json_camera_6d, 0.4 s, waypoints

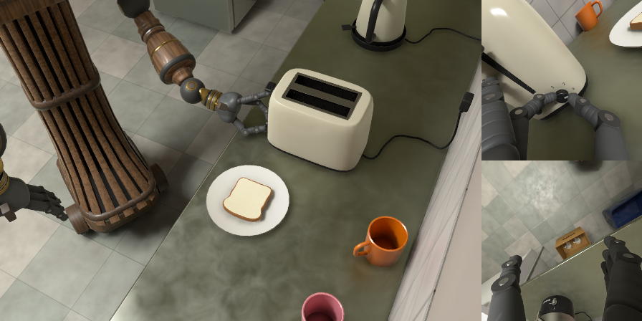R -447 133 1044, 5 59 80, 85 -45 28, 126, tips 0 -75 145, 23 74 147, 0 74 147, -23 74 147. L 69 -111 1454, 90 41 -14, -37 90 25, 16, tips 0 18 144, 23 -97 134, 0 -15 145, -23 -97 134. Camera 1150, -5 -59 -80
{"right": {"position": [-0.447, 0.133, 1.044], "rotation": [-0.530, -0.667, 0.524, 0.846, -0.453, 0.279], "gripper": 0.126, "thumb": [0.000, -0.075, 0.145], "index": [0.023, 0.074, 0.147], "middle": [0.000, 0.074, 0.147], "ring": [-0.023, 0.074, 0.147]}, "left": {"position": [0.069, -0.111, 1.454], "rotation": [-0.226, 0.171, -0.959, -0.366, 0.898, 0.246], "gripper": 0.016, "thumb": [0.000, 0.018, 0.144], "index": [0.023, -0.097, 0.134], "middle": [0.000, -0.015, 0.145], "ring": [-0.023, -0.097, 0.134]}}

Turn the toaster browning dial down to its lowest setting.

{"right": {"position": [-0.447, 0.133, 1.044], "rotation": [-0.530, -0.667, 0.524, 0.847, -0.453, 0.280], "gripper": 0.126, "thumb": [0.000, -0.075, 0.145], "index": [0.023, 0.074, 0.147], "middle": [0.000, 0.074, 0.147], "ring": [-0.023, 0.074, 0.147]}, "left": {"position": [0.069, -0.111, 1.455], "rotation": [-0.204, 0.114, -0.972, -0.382, 0.905, 0.186], "gripper": 0.000, "thumb": [0.000, -0.011, 0.129], "index": [0.023, -0.090, 0.139], "middle": [0.000, 0.025, 0.119], "ring": [-0.023, -0.090, 0.139]}}
